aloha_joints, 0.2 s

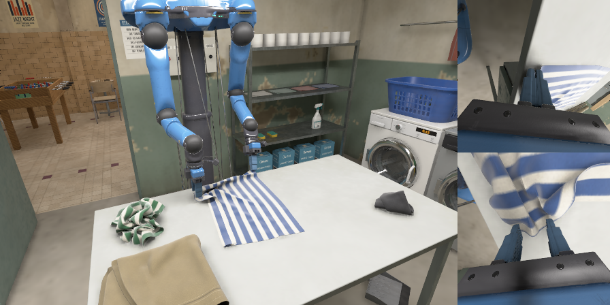R joints -7 -1 91 0 -93 97, 417 -171 878, -5 0 -100, 100 1 -5, 43. L joints -10 -33 109 7 -44 -81, 322 155 874, 50 -17 -85, 86 11 49, 2. Torso joints 837. Base. Camera 1393 -415 1476, -85 35 -39, 39 92 -3
[-0.167, -0.580, 1.900, 0.127, -0.767, -1.406, 0.02, -0.126, -0.011, 1.583, 0.006, -1.620, 1.690, 0.45, 0.837, 0.000, 0.000, 0.000]

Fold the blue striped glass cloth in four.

[-0.168, -0.579, 1.899, 0.127, -0.767, -1.406, 0.00, -0.130, -0.056, 1.664, 0.005, -1.629, 1.694, 0.49, 0.837, 0.000, 0.000, 0.000]
